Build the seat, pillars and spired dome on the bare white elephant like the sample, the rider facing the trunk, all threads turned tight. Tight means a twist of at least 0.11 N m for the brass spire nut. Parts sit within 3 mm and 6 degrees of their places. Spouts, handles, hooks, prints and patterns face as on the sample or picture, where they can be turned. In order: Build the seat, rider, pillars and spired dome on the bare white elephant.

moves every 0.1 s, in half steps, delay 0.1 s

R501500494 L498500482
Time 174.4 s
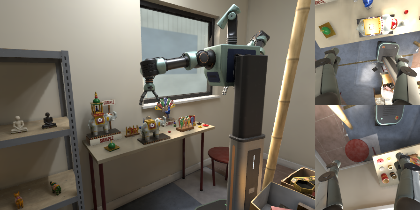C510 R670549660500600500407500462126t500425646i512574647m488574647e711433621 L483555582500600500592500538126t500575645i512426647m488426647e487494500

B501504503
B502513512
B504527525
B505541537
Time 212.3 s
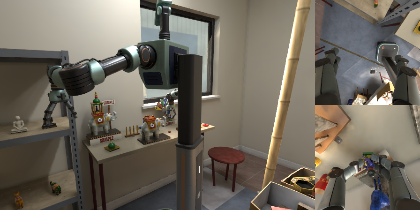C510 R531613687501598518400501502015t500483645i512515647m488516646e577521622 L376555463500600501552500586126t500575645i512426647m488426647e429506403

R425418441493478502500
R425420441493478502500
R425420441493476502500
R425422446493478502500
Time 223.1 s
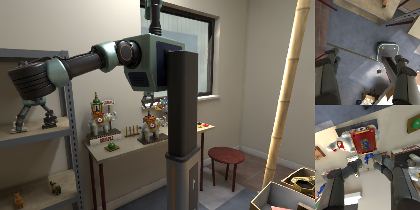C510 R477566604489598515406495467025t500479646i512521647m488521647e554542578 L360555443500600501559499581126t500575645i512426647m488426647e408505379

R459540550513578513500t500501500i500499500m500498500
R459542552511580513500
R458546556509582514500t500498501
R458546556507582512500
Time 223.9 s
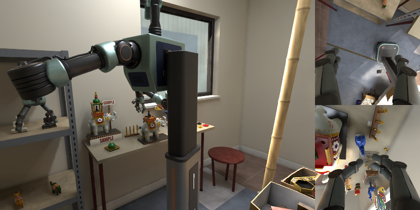C510 R459582626505595532429480568020t500481646i512519647m488518646e518553564 L360555443500600501559499581126t500575645i512426647m488426647e408505379

R466566545502564500500
R472578539502556499500
R478584532503546497500
R483578527501536496500
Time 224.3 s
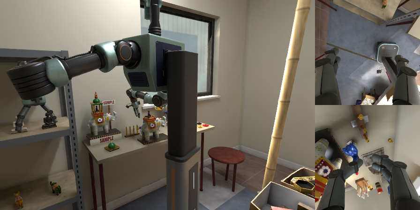C510 R452595635519594527467480592020t500481646i512519647m488518646e502547568 L360555443500600501559499581126t500575645i512426647m488426647e408505379

R490562516500522498500
R497542505502510500500
R502524500
hold
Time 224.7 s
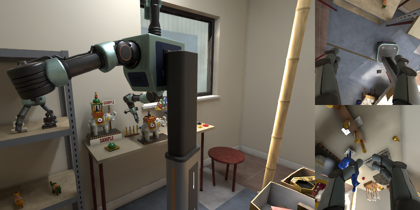C510 R449607639526594524484480597020t500481646i512519647m488518646e493540572 L359555443500600501559499581126t500575645i512426647m488426647e408505379

hold
hold
hold
R502516500
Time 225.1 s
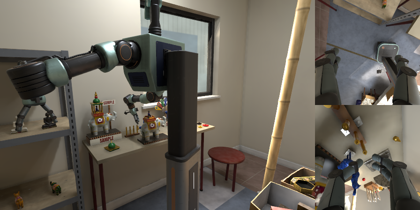C510 R449608639526594524484479597020t500481646i512519647m488518646e493540572 L360555443500600501559499581126t500575645i512426647m488426647e408505379

R502530499498502501500
R503540497
R502540499
R502534500
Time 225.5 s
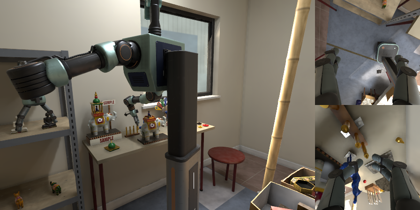C510 R449613638525594523485480597020t500481646i512519647m488518646e492539573 L360555443500600501559499581126t500575645i512426647m488426647e408505379

R502524500
hold
R502504499
hold
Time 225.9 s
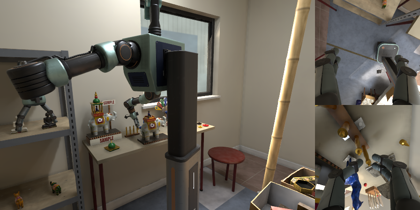C510 R449618638525594523485480597020t500481646i512519647m488518646e490537574 L360555443500600501559499581126t500575645i512426647m488426647e408505379

hold
Rt500504500i500496500m500496500
Rt500505500i500495500
Rt500505500i500495500m500495500
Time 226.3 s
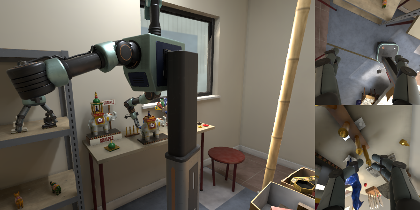C510 R449618638525594523485480597017t500483646i512517647m488517646e490537574 L360555443500600501559499581126t500575645i512426647m488426647e408505379

Rt500505500i500495500m500495500
Rt500505500i500495500m500495500
Rt500505500i500495500m500495500
Rt500500499i500499500m500495500
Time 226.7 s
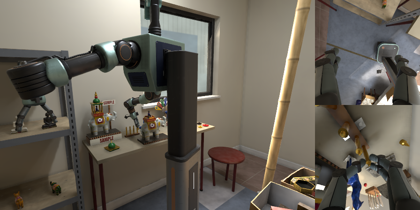C510 R449618638525594523485480597007t500488646i512512647m488512647e490537574 L360555443500600501559499581126t500575645i512426647m488426647e408505379

Rt500499499i500500499m500495500
Rt500502499i500498499m500498500
Rt500506499i500495499m500499499
Ri500495499m500499499
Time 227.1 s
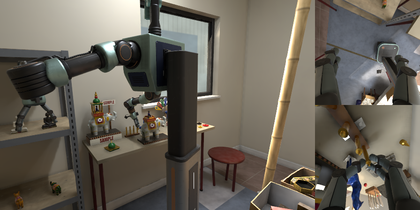C510 R449618638525594523485480597004t500488645i512512647m488506647e490537574 L360555443500600501559499581126t500575645i512426647m488426647e408505379

Rt500505498i500494498
hold
hold
R502490500
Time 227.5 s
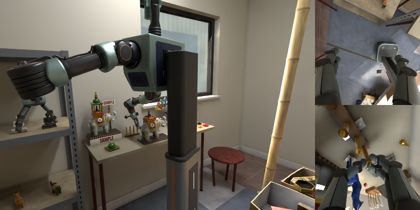C510 R449618638525594523485480597002t500490645i512512647m488506646e490537574 L360555443500600501559499581126t500575645i512426647m488426647e408505379

R502474500
R507452498501496502500
R512436495503492503500
R517426488505488505500
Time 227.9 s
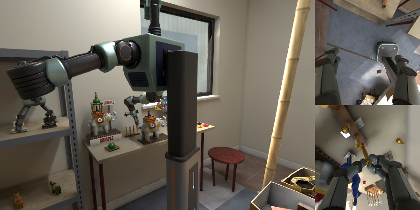C510 R449613638525594524485480597002t500490645i512512647m488506646e493540572 L359555443500600501559499581126t500575645i512426647m488426647e408505379

R520420484507484506500
R523420481509480506500
R528410480509476506500
R535402476511472507500
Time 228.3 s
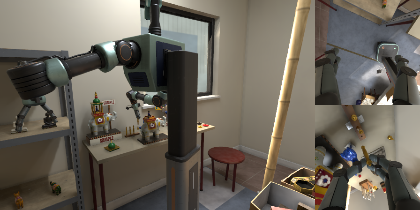C510 R453595635516593532473473593002t500490645i512512647m488506646e504549567 L360555443500600501559499581126t500575645i512426647m488426647e408505379

R545398468513462507500
R555404460514454503500
R568420449511444498500
R581434439508434494500
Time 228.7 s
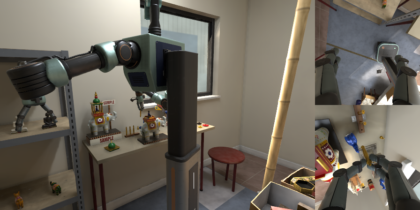C510 R462574628503591542450465579002t500490645i512512647m488506646e520554564 L360555443500600501559499581126t500575645i512426647m488426647e408505379

R583450438501432486500
R576462442492436482500
R563482452486448480500
R550504463484460482500
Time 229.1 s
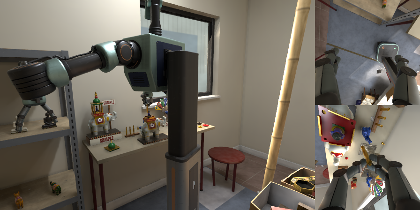C510 R478564615492591540417471547002t500490645i512512647m488506646e549548571 L360555443500600501559499581126t500575645i512426647m488426647e408505379

R530522478488476489500
R513530489493488494500
R503524497
hold
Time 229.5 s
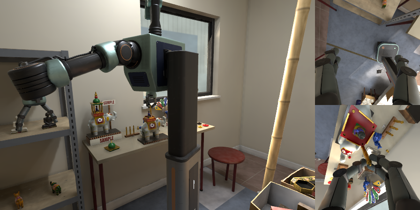C510 R483569611493594533409481536002t500490645i512512647m488506646e561538577 L360555443500600501558499581126t500575645i512426647m488426647e408506379

hold
hold
hold
hold
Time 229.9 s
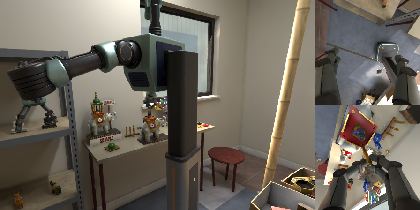C510 R483569611493594533409481536002t500490645i512512647m488506646e561539576 L360555443500600501559499581126t500575645i512426647m488426647e408505379

hold
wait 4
R504502499501500506500
R507502498500500510500
R507502498500500508500
